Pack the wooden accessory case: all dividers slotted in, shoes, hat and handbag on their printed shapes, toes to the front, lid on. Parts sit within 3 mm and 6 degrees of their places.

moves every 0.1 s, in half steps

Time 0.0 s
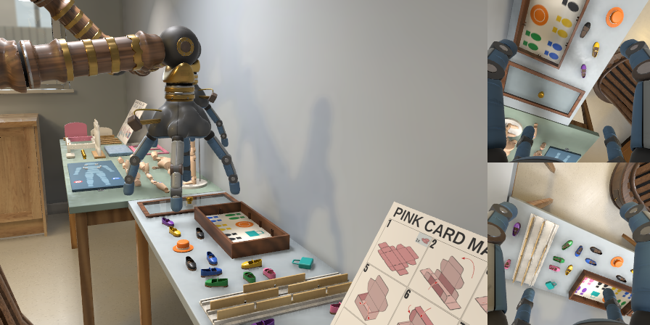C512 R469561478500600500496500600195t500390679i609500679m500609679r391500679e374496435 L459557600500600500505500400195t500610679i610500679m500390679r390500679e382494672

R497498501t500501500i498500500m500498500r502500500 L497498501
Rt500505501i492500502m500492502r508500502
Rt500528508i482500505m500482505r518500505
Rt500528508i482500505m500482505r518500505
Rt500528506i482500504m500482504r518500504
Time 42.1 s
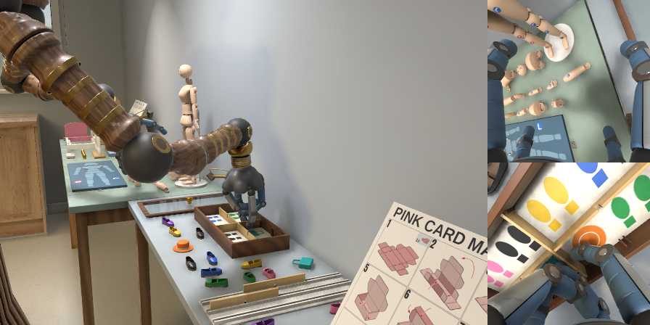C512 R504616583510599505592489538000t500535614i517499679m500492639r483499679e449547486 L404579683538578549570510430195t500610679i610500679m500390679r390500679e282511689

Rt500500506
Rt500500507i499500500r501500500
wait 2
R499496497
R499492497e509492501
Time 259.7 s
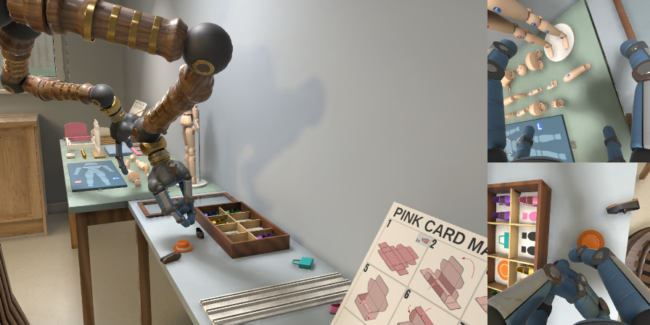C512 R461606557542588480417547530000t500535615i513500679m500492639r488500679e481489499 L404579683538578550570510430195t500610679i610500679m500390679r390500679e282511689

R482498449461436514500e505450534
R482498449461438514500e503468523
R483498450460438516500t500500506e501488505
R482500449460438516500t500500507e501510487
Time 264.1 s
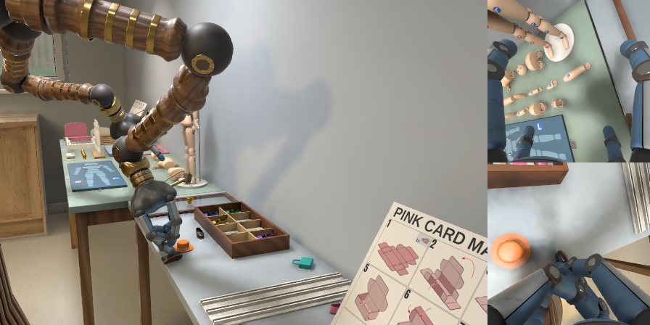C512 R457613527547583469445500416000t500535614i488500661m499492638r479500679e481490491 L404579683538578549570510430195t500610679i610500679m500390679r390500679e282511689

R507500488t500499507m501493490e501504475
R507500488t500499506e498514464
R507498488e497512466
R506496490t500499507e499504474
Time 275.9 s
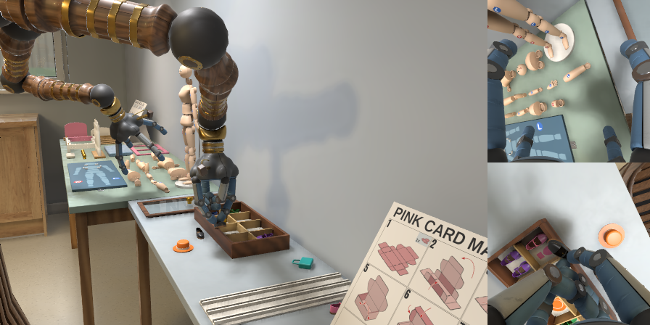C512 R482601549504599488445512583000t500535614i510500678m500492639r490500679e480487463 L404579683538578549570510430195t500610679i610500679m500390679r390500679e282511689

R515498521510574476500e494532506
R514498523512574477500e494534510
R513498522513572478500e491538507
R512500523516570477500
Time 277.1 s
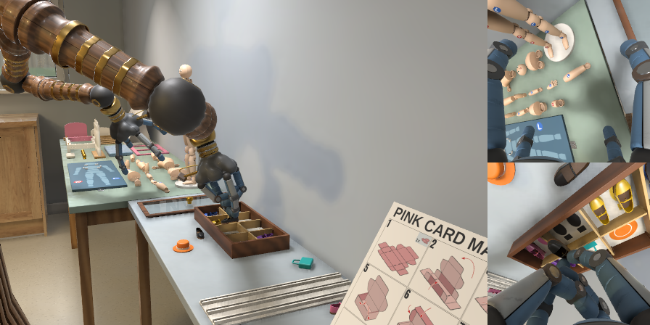C512 R493603565537593495583470547000t500535614i510500678m500492639r490500679e469518466 L404579683538578549570510430195t500610679i610500679m500390679r390500679e282511689

R504512505509518493500
R502510501505508496500
hold
R497500498
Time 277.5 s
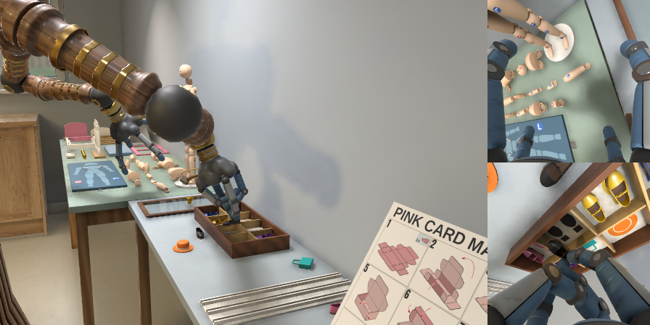C512 R494605565539592495585466541000t500535614i510500678m500492638r490500679e467521466 L404579683538578549570510430195t500610679i610500679m500390679r390500679e282511689

hold
hold
R500510496
R501520494499498502500
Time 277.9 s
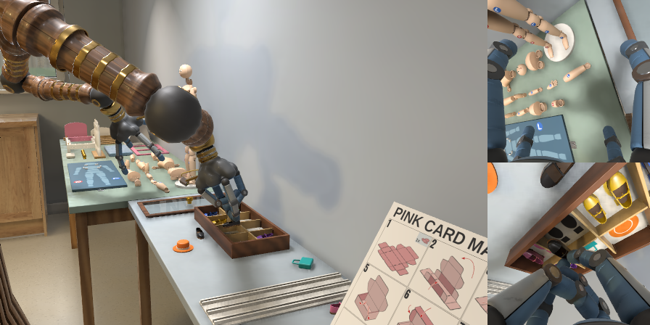C512 R494606565539592495585466541000t500535614i510500678m500492639r490500679e467522466 L404579683538578549570510430195t500610679i610500679m500390679r390500679e282511689

R501524494
R500526496
R500526496
R500522496e498504503
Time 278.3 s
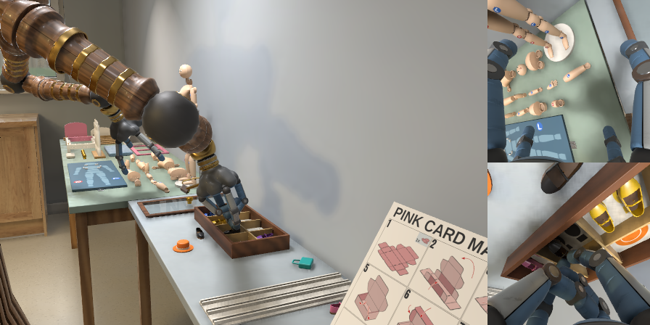C512 R494612564538592495585467542000t500535614i510500678m500492638r490500679e465524466 L404579683538578549570510430195t500610679i610500679m500390679r390500679e282511689

R500516496
R500510496
R498506496
R498502496
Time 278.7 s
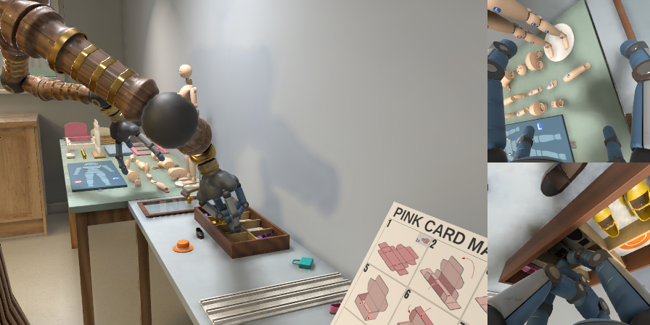C512 R494615564538592495584467542000t500535614i509500678m500492639r490500679e465525466 L404579683538578549570510430195t500610679i610500679m500390679r390500679e282511689

R500502496
R500502496
hold
R500502496t500499508i497499499r506500497
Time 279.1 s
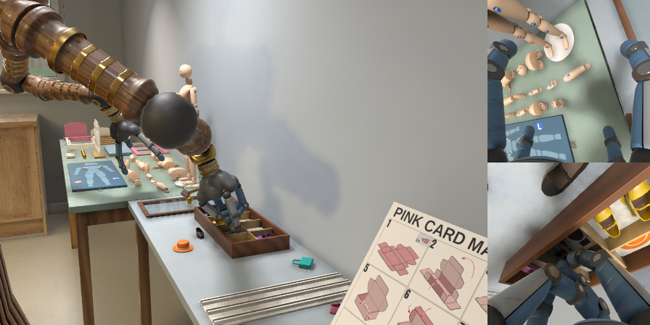C512 R495615564538592495584467542000t500535614i509501678m500492639r489500679e465525466 L404579683538578549570510430195t500610679i610500679m500390679r390500679e282511689

Ri496498498r509500495
Ri495497497r512500492
Rr514500491
Rt500499505i494496496r516500490
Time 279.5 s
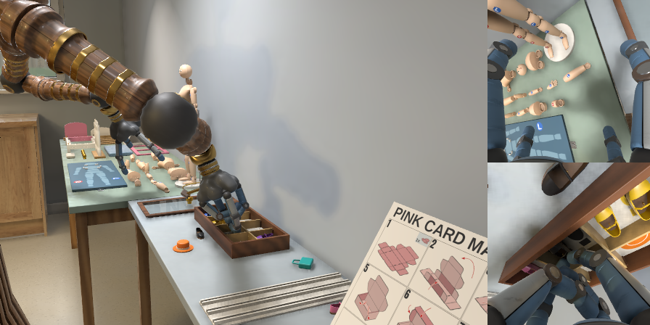C512 R495615564538592495584467542000t500535615i509501678m500492639r489500679e465525466 L404579683538578549570510430195t500610679i610500679m500390679r390500679e282511689

Ri498497497r511501493
Ri502497499r508501495
Rt500500506i503497499r505501495
R497502498t500500507i503498500r503501497
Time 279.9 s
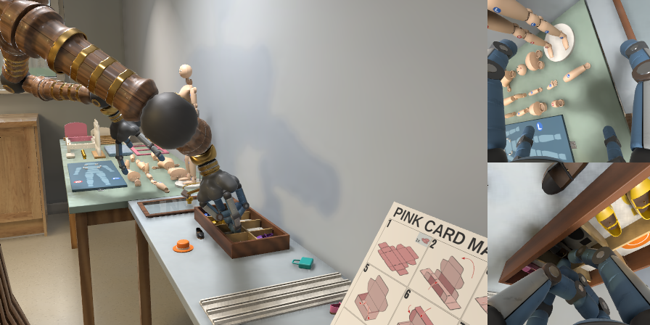C512 R495615563539592495584467542000t500535614i512500677m500492639r491501677e465525466 L404579683538578549570510430195t500610679i610500679m500390679r390500679e282511689

Rr499500499
Ri500498502r497499502
hold
Ri496502500r498498503
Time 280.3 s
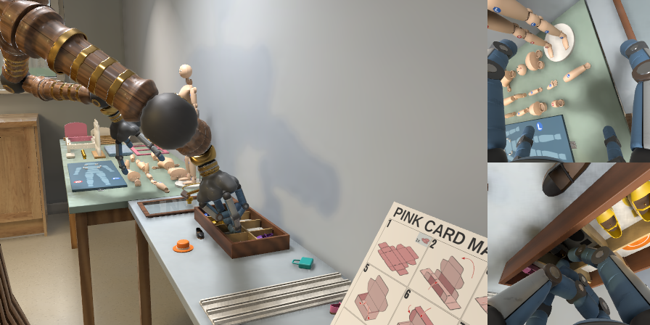C512 R495615563538592495584467542000t500535615i513499679m500492639r488500678e465525466 L404579683538578549570510430195t500610679i610500679m500390679r390500679e282511689

Rt500499506i496504500r499499502
Ri496505499r500500501
Ri497504499
Ri498502498r500500499
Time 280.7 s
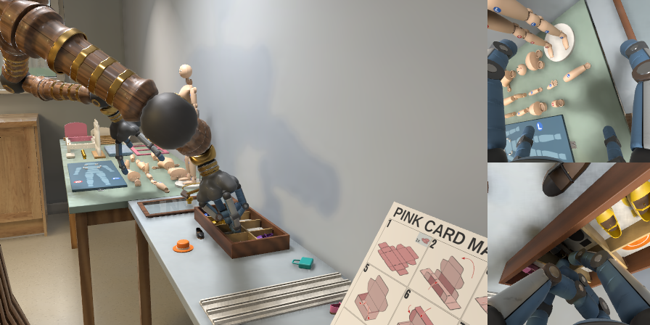C512 R494615563538592495584467542000t500535614i509504678m500492639r488500680e465525466 L404579683538578549570510430195t500610679i610500679m500390679r390500679e282511689

Rt500500507i502498499
Ri506494501r498500499
R499496497i505495501r499500500
R499490497i502498501
